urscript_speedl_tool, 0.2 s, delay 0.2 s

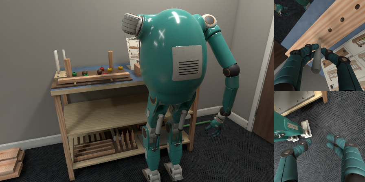R 541 824 1184, -22 94 25, 98 21 6, 39, tips 0 -29 145, 12 28 147, -12 28 147. L 257 243 1551, 4 100 -1, -88 4 47, 4, tips 0 11 145, 12 -9 146, -12 -11 147. Base. Camera 1237, 0 37 93, 100 1 0

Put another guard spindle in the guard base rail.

speedl(in_tool([0.000, 0.000, 0.000, 0.00, 0.00, 0.00]), a=5) # right
rq_move(175) # right
set_thumb([0.000, 0.000, 0.000]) # right
set_index([0.000, 0.000, 0.000]) # right
set_middle([0.000, 0.000, 0.000]) # right
speedl(in_tool([0.000, 0.000, -0.009, 0.00, 0.00, 0.00]), a=5) # left
rq_move(255) # left
set_thumb([0.000, 0.007, 0.006]) # left
set_index([0.000, -0.005, 0.002]) # left
set_middle([0.000, -0.010, 0.005]) # left
set_base([0.000, 0.000, 0.00])
